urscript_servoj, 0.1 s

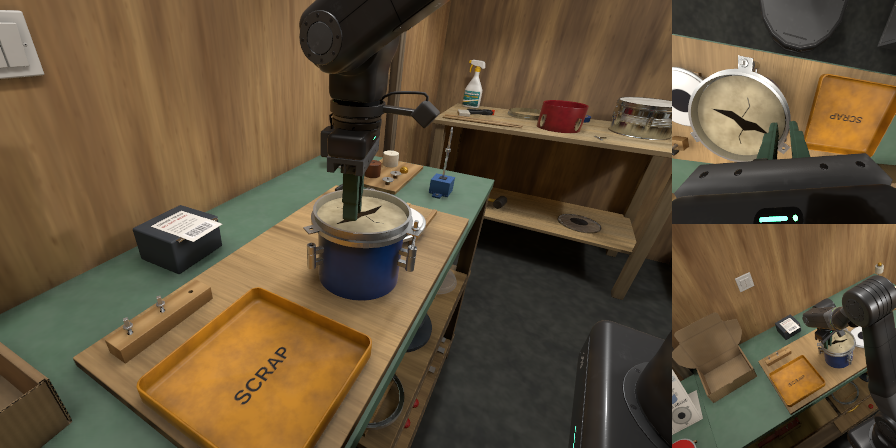R joints -8 30 94 0 56 -11, 509 -5 994, 0 0 -100, -31 95 0, 15. Torso joints 482. Base. Camera 269 395 1230, 48 -72 -49, -82 -57 2
servoj([-0.1330, 0.5228, 1.6403, 0.0014, 0.9745, -0.1878])
rq_move(219)
set_torso([0.482])
set_base([0.000, 0.000, 0.0000])

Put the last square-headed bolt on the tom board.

servoj([-0.0469, 0.4604, 1.7462, 0.0013, 0.9319, -0.1343])
